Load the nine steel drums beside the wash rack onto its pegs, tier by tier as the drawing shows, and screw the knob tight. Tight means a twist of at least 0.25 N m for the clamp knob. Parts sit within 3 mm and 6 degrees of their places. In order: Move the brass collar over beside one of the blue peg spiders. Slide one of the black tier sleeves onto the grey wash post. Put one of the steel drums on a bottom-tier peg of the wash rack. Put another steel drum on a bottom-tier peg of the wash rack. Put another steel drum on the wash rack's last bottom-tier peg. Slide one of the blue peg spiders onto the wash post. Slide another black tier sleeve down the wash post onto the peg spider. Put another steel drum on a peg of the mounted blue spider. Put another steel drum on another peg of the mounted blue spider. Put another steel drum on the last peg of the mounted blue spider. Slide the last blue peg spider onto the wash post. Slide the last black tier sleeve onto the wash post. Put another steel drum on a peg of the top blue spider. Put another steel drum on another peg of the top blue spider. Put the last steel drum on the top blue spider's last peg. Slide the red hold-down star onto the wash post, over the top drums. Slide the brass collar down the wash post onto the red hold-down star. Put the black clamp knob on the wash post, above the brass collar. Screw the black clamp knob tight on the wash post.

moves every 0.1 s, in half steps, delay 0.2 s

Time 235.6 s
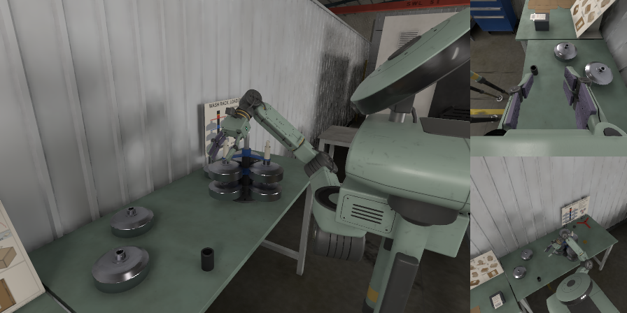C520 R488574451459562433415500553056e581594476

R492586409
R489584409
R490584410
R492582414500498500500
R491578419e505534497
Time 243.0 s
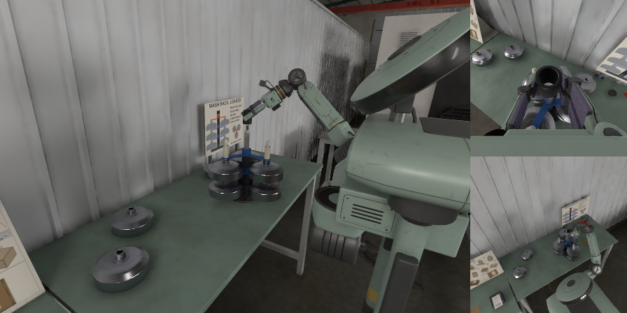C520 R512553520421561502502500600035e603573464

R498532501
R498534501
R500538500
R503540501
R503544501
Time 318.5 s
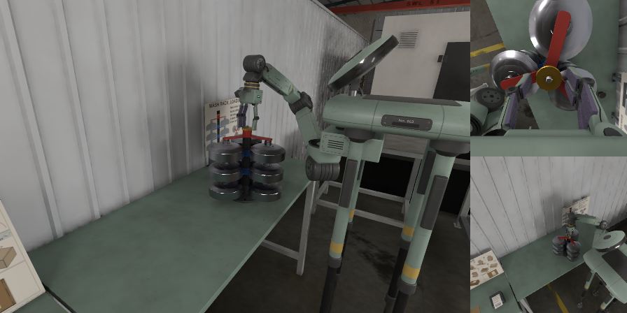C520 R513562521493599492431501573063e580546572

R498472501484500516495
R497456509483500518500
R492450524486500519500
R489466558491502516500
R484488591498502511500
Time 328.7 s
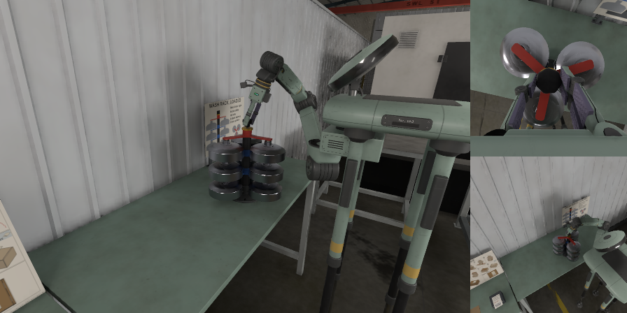C520 R513557520467594511532500595041e585545572

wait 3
R500502500500484500512
R501504497499464498500
R499504498499438498500
R498502501500416500500
R498502501500402500500e460566534
R498502501500400500500e480544521
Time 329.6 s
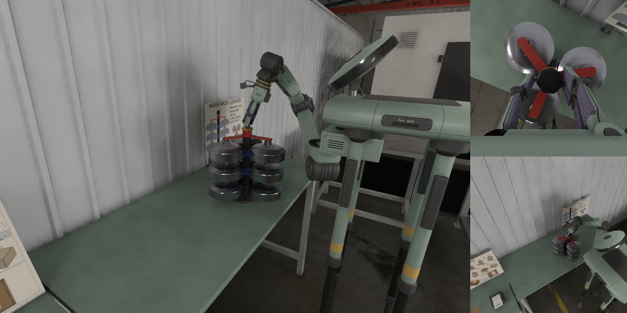C520 R513557520466594502507500600054e582551576

R500502500500396500500e491526511
R500502500500398500500e483518507
R499500498500396500500e476508500
R499502498500398500500e462506494
R500502500500398500500e461498488
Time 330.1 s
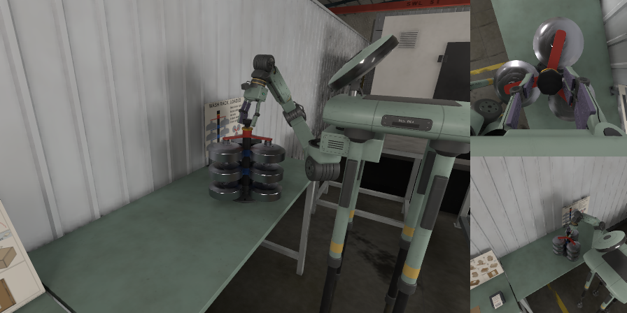C520 R513558520478594474424500565053e575562581

R498502501500406500500e480474482
R498500501500426500500e505458479
R500500500501454502482e517460482
R500500500501492502500e528472491
R500500500500526500500e542480498
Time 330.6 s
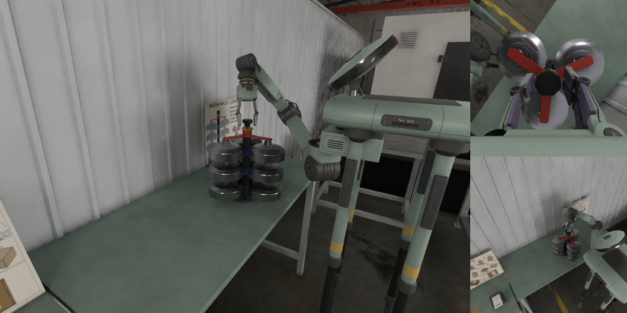C520 R513558520503594465400500491053e569559578

R501500502500562500500
R500500500500588500500e574484503
R500500500500602500500e561500507
R500500500500606500500e546506508
R500500500500606500491e534498501
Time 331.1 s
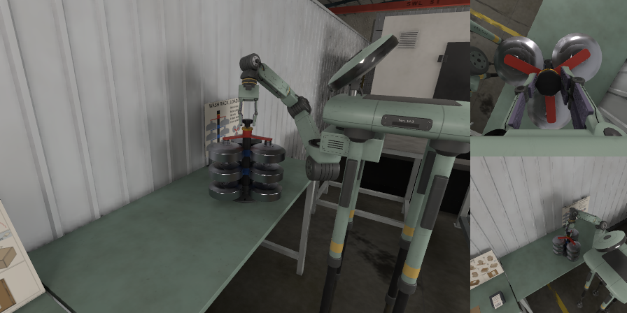C520 R513558520494594466402500518042e582552577

R500500500500608500500e528490495
R500500500500606500500e517482489
R500500500500606500500e505476482
R502500499499602498500e494470477
R502500499499598498500e477470477
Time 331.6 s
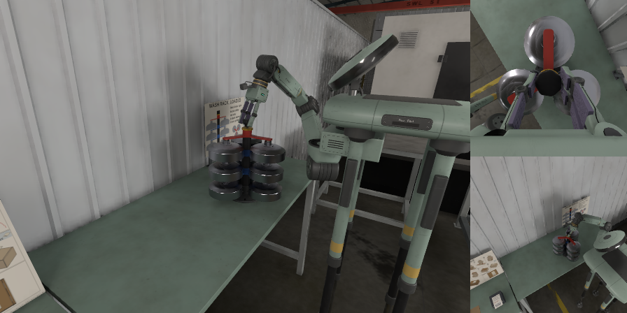C520 R513558520470594483451500587042e591551576

R502500499500576500500e464482486
R502500499500548500511e461498495
R502500499499510498500
R501500497499472498500
R500500500500438500500e460556534
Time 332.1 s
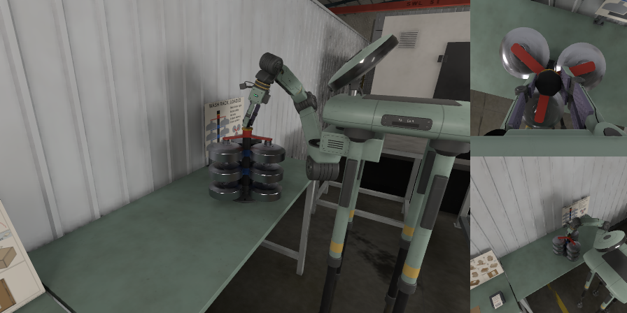C520 R513558521467594511533500594042e585546572

R500502500500412500500e461566538
R498502501500400500500e472558531
R500500500500396500500e485540520
R500500500500396500500e485530513
R500500500500394500500e480522506
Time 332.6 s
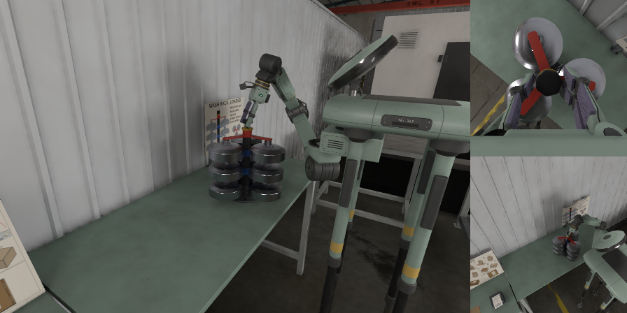C520 R513558520467594491475500597053e577558580

R500500500500394500500e476510500
R500500500500396500500e471498493
R501500497501396502500e459498489
R499500498501402502500e478476481
R500500500500424500500e503458479
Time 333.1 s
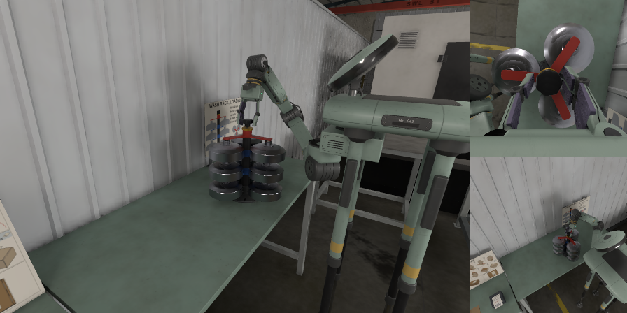C520 R513558520489594467406501534053e571563581

R501498502500454500482e518458480
R501500502500490500500
R500500500500528500500e542480498
R500500500501564502500
R500500500501588502500e576482502
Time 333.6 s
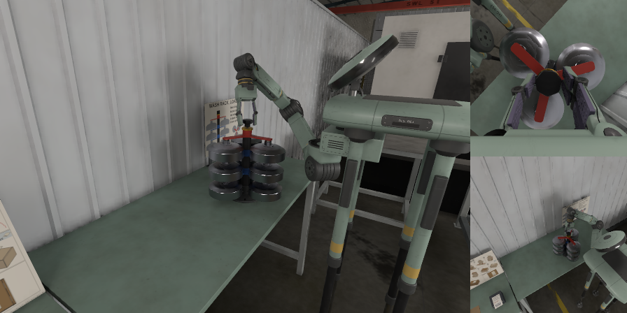C520 R513558520508594466402500478049e571556576

R500500500500600500500e559498506
R500500500500604500492e545504506
R500500500500606500500e534498501
R500500500500606500500e525492495
R500500500500606500500e517482489
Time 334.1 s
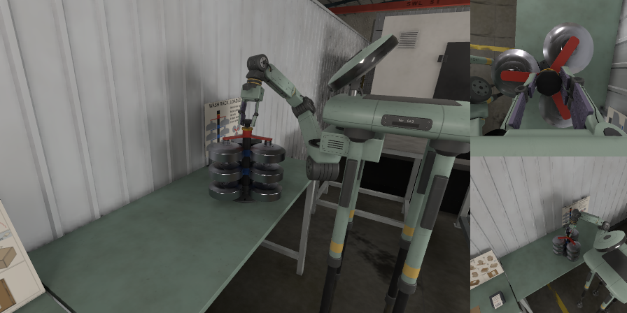C520 R513558520482594471416500554041e587553577

R500500500500606500500e505474482
R500500500500604500500e494468477
R502500499499598498500e477472477
R502500499500576500500e464484486
R502500499500548500512e461498495
